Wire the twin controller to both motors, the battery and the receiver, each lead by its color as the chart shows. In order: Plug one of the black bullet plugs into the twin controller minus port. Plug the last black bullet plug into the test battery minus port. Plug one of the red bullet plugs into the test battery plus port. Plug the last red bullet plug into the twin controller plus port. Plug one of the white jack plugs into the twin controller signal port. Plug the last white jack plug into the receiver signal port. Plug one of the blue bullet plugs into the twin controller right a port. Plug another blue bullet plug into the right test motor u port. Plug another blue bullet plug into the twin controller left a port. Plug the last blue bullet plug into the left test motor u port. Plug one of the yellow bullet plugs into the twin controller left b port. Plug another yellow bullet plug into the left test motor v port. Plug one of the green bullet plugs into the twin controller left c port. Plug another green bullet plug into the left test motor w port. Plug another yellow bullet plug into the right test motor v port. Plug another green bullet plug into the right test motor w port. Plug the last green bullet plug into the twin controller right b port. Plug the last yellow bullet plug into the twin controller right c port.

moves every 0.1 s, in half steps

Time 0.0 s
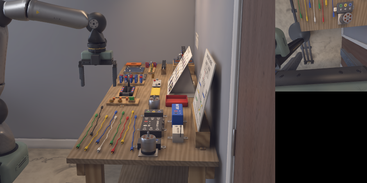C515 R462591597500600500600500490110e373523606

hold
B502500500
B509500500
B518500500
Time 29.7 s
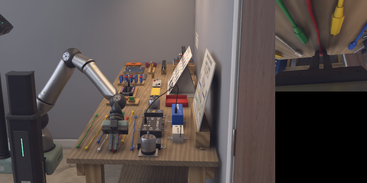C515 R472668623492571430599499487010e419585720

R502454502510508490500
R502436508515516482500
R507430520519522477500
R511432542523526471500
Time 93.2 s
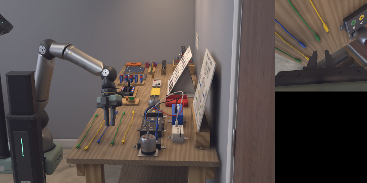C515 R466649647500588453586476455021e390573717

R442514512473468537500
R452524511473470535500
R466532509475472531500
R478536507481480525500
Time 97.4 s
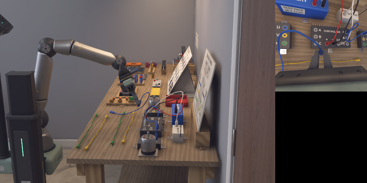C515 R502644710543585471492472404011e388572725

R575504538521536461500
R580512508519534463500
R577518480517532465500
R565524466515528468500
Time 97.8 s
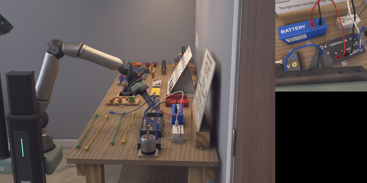C515 R519647710557576470463492408011e397575729

R549528469511522474500
R529530479508514484500
R514528488504506492500
R504516494
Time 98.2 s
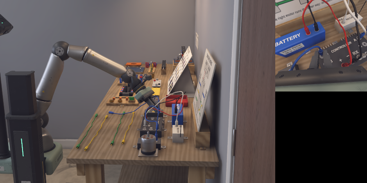C515 R525653707563571468454501411011e404578731

hold
hold
hold
hold
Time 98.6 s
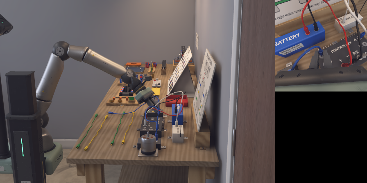C515 R525653706563571468454501411011e404578731

hold
hold
hold
hold
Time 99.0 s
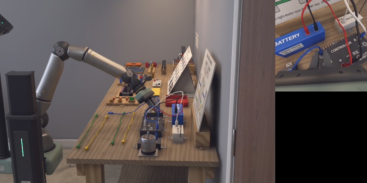C515 R524653706563571468454501411011e404578731

R498506502500502498500
R498512504500500496500
R500514502
R500514500
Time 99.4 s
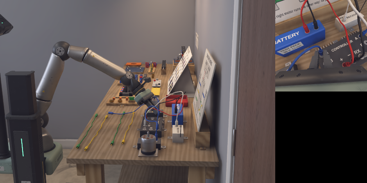C515 R524655707564570468454502411011e404578733

R500514500
R500514500
R500518500
R500520502502502502500
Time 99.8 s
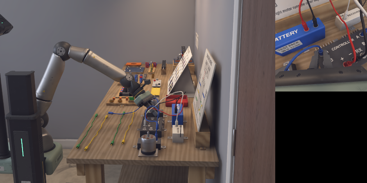C515 R524658707564570468454502411011e405578734

R500522502
R500526502502500504500
R500526502
R498516502
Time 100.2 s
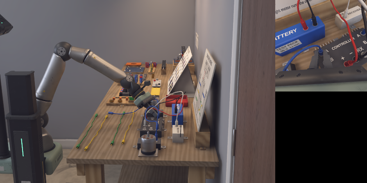C515 R524659707564570468454502411011e406579734

R500506502500500504500
R500498500500500502500
R500496500
hold
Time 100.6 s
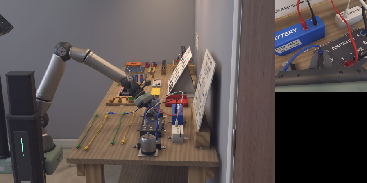C515 R524659707564570468454502411011e406579734

hold
R500496500500500500510
hold
hold
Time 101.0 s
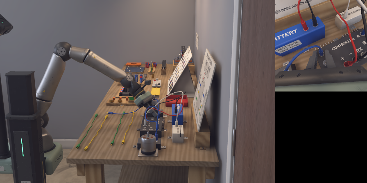C515 R524658707564570468454502411021e406579734

hold
R490492506
R474476515
R457462525
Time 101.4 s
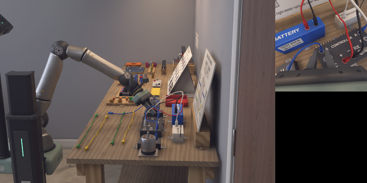C515 R520655709564570468454502411021e402577733

R443460538
R443468540504500510539
R453480535513500526500
R459490535521500539500
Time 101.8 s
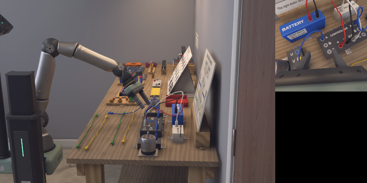C515 R509648717554579473453501412060e391573730

R455494543525500549500
R451498549528500553500
R450498554530498553500
R448498554530498555500
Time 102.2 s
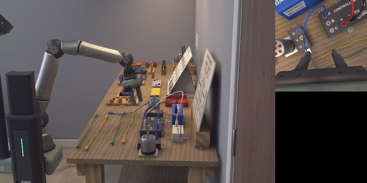C515 R497647728519598491453501412060e396575730

R448498552530498555500
R449498550530500555500e558522498
R449498550528500555500e560524496
R449500550528498555500
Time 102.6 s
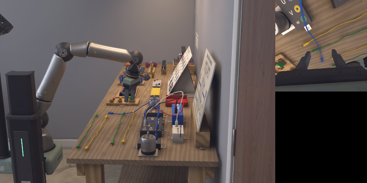C515 R486647739479597512453500412060e407579730

R448498552530498555500
R449498550530500553500
R455498545527500549500
R461500539521500539500
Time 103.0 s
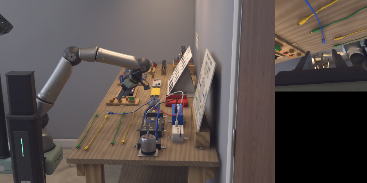C515 R475646749445578529454500411060e417584731

R469502531515500528500
R477500521508500516500
R490502508
hold
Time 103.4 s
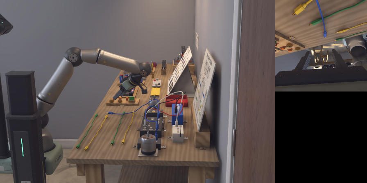C515 R471646753438571533454500411060e419586731

hold
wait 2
R488520500500500500460
R476540501500500500460
R466554499500500500466
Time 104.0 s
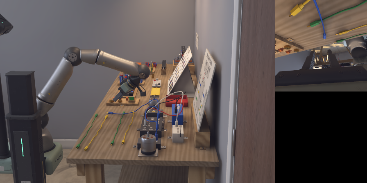C515 R469651753438571533454500411021e418585731

R462564499
R466562501
R474554501
R486544500
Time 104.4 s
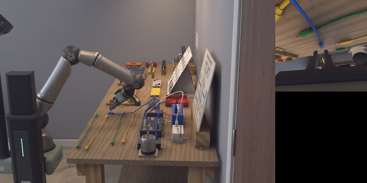C515 R461664753438571533454500411017e416584731

R496532500
R500518500
hold
hold
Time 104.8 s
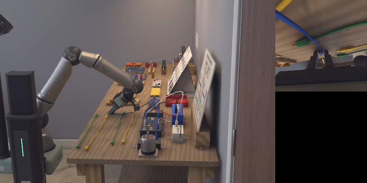C515 R461668753438571533454500411017e417585732

R500500500500500500482
hold
hold
hold
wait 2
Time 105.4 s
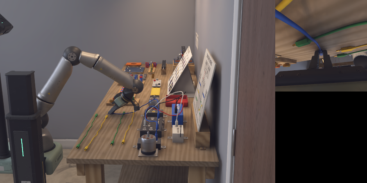C515 R461668753438571533454500411011e417585732

R500478500498498494500
R502456500496496486500
R506438500493496476500
R516432496491494468500
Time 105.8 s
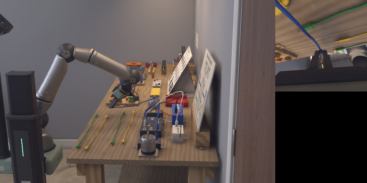C515 R462658753447580528456503410011e410580731

R538428489487492460500
R563436482485490454500
R581456478485490450500
R591476473484490448500
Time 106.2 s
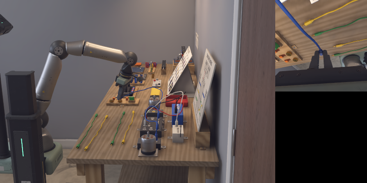C515 R477646748477596516465507407011e401576731

R597488471484490448500
R597492473484490448500
R595494471484490446500
R595494471484490446500
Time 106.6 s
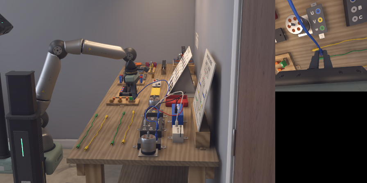C515 R498644742515599504475508403011e400576731

R593498473484488446500
R593502475484488446500
R591510477484490446500
R585520481484492448500
